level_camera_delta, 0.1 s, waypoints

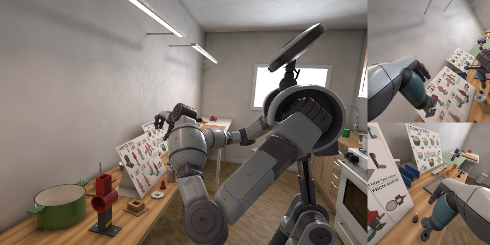R -30 531 1463, -32 95 -2, -7 0 100, 30, tips 22 23 153, 22 92 155, 9 54 93. L -98 240 1114, -32 83 47, 46 56 -69, 59, tips 21 -18 153, 30 -98 155, 6 -98 154. Base. Camera 1453, 1 17 99, 100 -4 0

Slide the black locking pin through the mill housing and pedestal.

R483516480500500500492t500506500i500494500m500500501 L499501499500500500501t500501500i500500500m500500500 B500500500
